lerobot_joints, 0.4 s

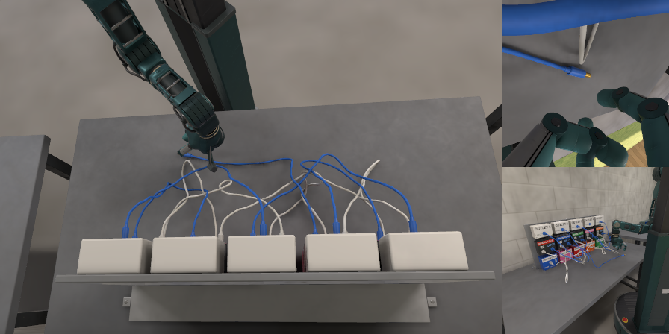R joints -85 -5 109 0 -101 145, 151 202 842, 33 -50 -80, 38 -71 60, 34, tips 0 29 106, 20 12 152, -20 12 152. Torso joints 746. Base. Camera 243 693 1799, -16 -30 -94, -69 72 -11
{"j1.pos": -85.2, "j2.pos": -4.6, "j3.pos": 109.2, "j4.pos": 0.1, "j5.pos": -100.5, "j6.pos": 145.1, "grip.pos": 23, "thumb_x.pos": 0.0, "thumb_y.pos": 29.4, "thumb_z.pos": 105.9, "index_x.pos": 20.4, "index_y.pos": 11.8, "index_z.pos": 152.5, "middle_x.pos": -20.2, "middle_y.pos": 11.7, "middle_z.pos": 152.5, "t1.pos": 745.6, "forward.pos": 0.0, "left.pos": 0.0, "turn_left.pos": 0.0}

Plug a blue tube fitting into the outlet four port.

{"j1.pos": -81.3, "j2.pos": -3.7, "j3.pos": 103.6, "j4.pos": 0.2, "j5.pos": -99.1, "j6.pos": 142.3, "grip.pos": 24, "thumb_x.pos": 0.0, "thumb_y.pos": 29.3, "thumb_z.pos": 106.0, "index_x.pos": 20.6, "index_y.pos": 11.8, "index_z.pos": 153.1, "middle_x.pos": -20.9, "middle_y.pos": 12.1, "middle_z.pos": 152.8, "t1.pos": 745.6, "forward.pos": 0.0, "left.pos": 0.0, "turn_left.pos": 0.0}
